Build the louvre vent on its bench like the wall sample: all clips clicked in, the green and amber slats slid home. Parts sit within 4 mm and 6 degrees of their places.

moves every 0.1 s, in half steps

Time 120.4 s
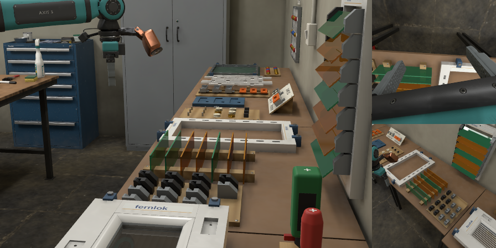C515 R439560618500600500484500599110

R498498498
B504501500
B515502500
B530504500
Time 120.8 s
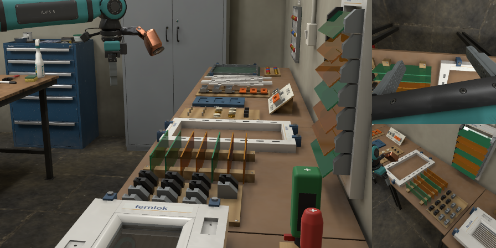C515 R441559618500600500484500599110

B545506500
B555508500
B561509500
B563509500
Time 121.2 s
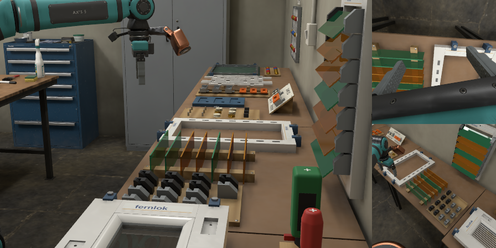C515 R464560625500600500484500599110

B560508500
B552507500
B540505500
B526504500
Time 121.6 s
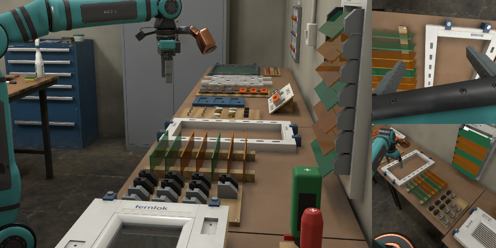C515 R483560631500600500484500599110

hold
hold
hold
hold
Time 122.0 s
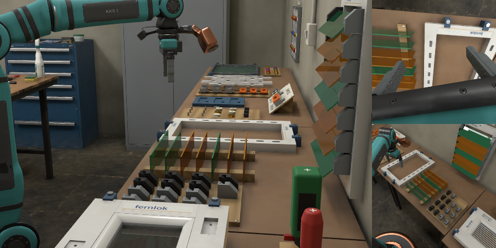C515 R483559631500600500484500599110

hold
hold
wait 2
E505509
E519533
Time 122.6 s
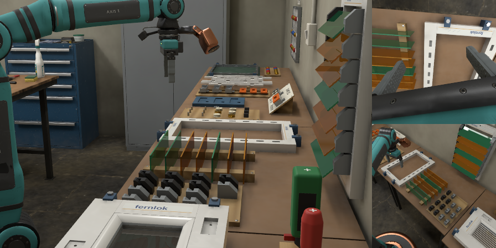C515 R484560631500600500484500599110

E538566
E557601
E572626
E579638
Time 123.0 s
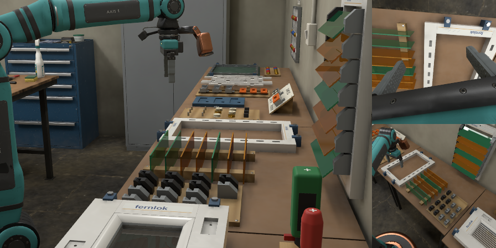C515 R484560631500600500484500599110

E576634
E565614
E546581
hold
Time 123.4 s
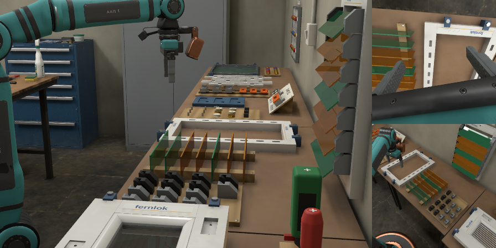C515 R484560631500600500484500599110

hold
hold
hold
hold
hold
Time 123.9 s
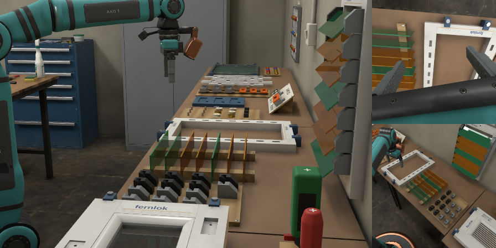C515 R484560631500600500484500599110

hold
R496502485500502500497
R495508467500502500491
R491518440500506500500
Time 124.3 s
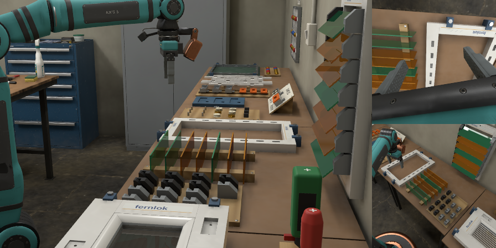C515 R483561628500600500485500599101

R488524417500506500491
R487530397500510500500
R487534383500510498492
R486538378500512498500
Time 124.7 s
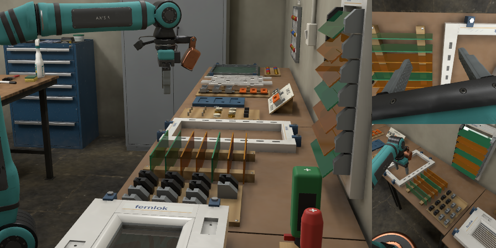C515 R481567610500600500491500600084

R484538376500510500492
R484538376498510500500
R484538375498510500492
R486538375498512500500
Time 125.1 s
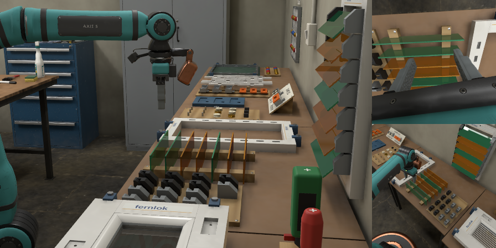C515 R479574588500600501497499600068

R486538375498512500491
R486538376498512500500
R486538376498510498492
R485538376498510498500
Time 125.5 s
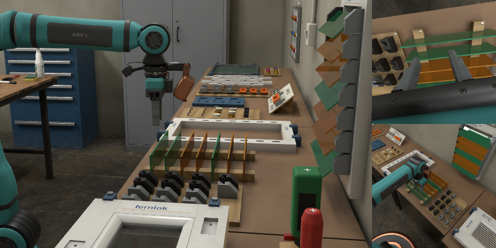C515 R477581567500600501504499600051

R485538376498510500492
R486538377498512500500
R486540379498512500495
R487548395498510500500
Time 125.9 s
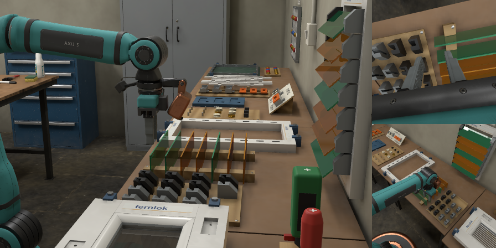C515 R474588545500600501512499599038

R489554417498506500500
R494554448498504500500
R497544474
R499526492
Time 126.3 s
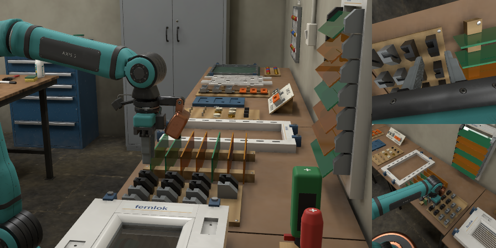C515 R473597536500600501514499599038

R498510498
hold
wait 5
R496496503
hold
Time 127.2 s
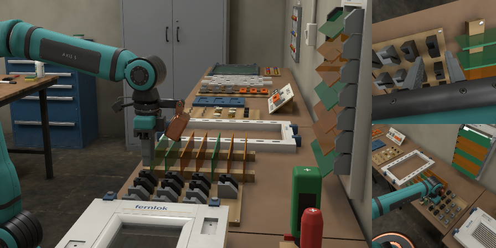C515 R473598536500600500514500599038

hold
R498498500
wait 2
R498512500
R498526500
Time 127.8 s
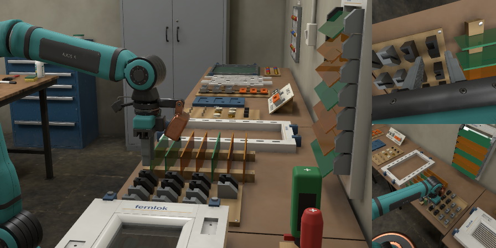C515 R473598536500600500514500599038

R498546500
R498552500
R498552500
R498542500
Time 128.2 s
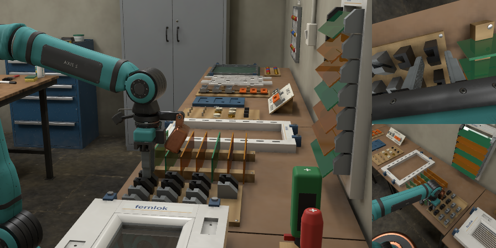C515 R473606536500600500514500599038

R498524500
hold
hold
R498496500500500498462
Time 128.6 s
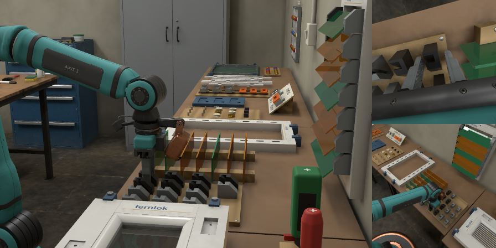C515 R473611536500600500514500599038

hold
hold
hold
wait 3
R498488500
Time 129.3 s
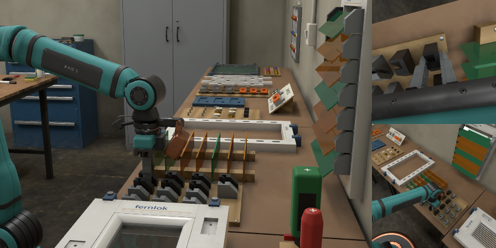C515 R473611536500600500514500599021

R498476500
R498452500
R498432500
R499408508
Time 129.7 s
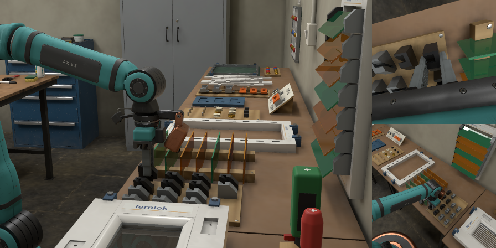C515 R473604536501600500514500599021

R503394520
R507404550
R513428579
R519462606
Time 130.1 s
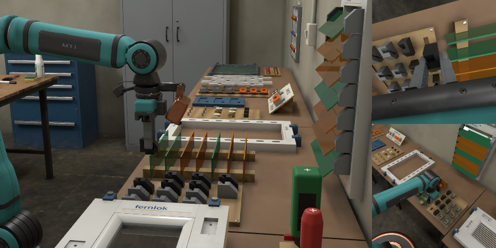C515 R474589541501600500514500599021

R521482622
R523496630
R523498632
R525500632
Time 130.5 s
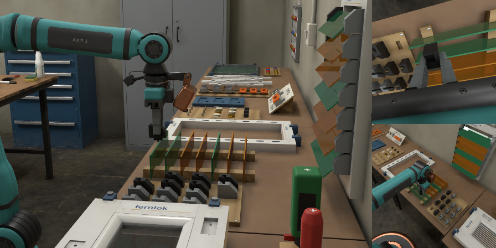C515 R479586565500600499514501599021

R525500632
R525500634
R523500634
R523500632
